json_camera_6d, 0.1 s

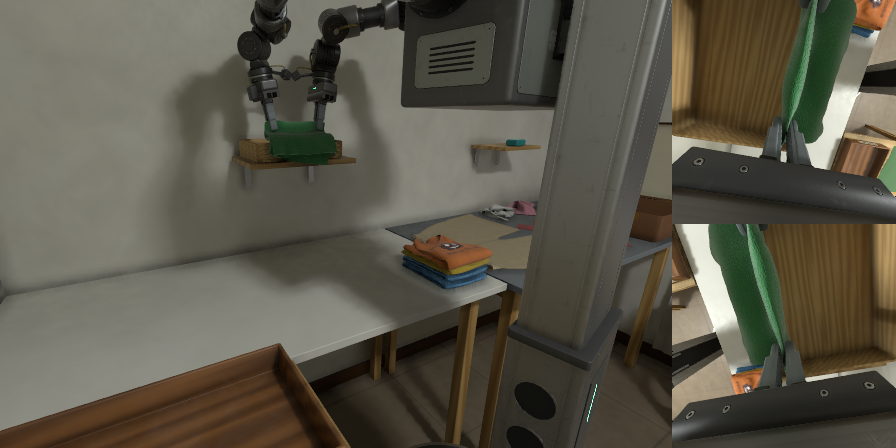R -55 -304 1079, -12 98 17, -48 -21 85, 7. L -185 -285 1011, 17 93 32, 47 21 -85, 8. Base. Camera 1234, 0 -96 -29
{"right": {"position": [-0.055, -0.304, 1.079], "rotation": [-0.868, -0.021, -0.496, -0.481, -0.210, 0.851], "gripper": 0.007}, "left": {"position": [-0.185, -0.285, 1.011], "rotation": [0.863, -0.300, 0.405, 0.474, 0.210, -0.855], "gripper": 0.008}, "base": [0.000, 0.000, 0.000]}

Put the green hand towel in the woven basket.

{"right": {"position": [-0.060, -0.307, 1.086], "rotation": [-0.866, -0.012, -0.499, -0.481, -0.253, 0.840], "gripper": 0.004}, "left": {"position": [-0.189, -0.287, 1.019], "rotation": [0.867, -0.299, 0.398, 0.475, 0.258, -0.841], "gripper": 0.004}, "base": [0.000, 0.000, 0.000]}
